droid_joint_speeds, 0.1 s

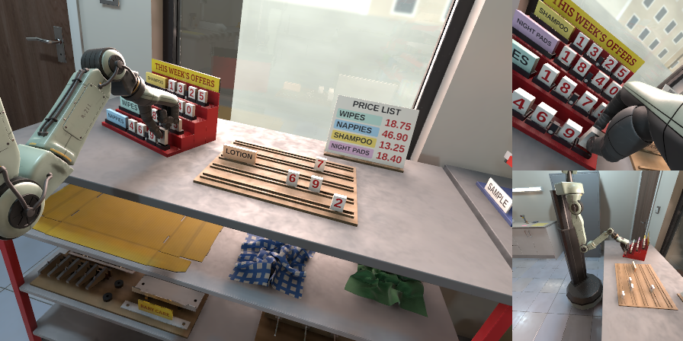R joints -43 -2 130 -18 -81 19, 464 294 918, 21 9 -97, 92 32 23, 0, tips 19 42 149, 21 69 151, 8 54 78, -13 50 69. Torso joints 624. Base. Camera 173 -541 1269, 55 70 -46, 82 -56 14

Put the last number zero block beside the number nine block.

[0.03, -0.06, -0.09, 0.02, 0.15, 0.03, 1.00, 0.000, 0.000, 0.000, 0.000, 0.000, 0.000, 0.000, 0.000, 0.000, 0.000, 0.000, 0.000, 0.000, 0.000, 0.000, 0.00]
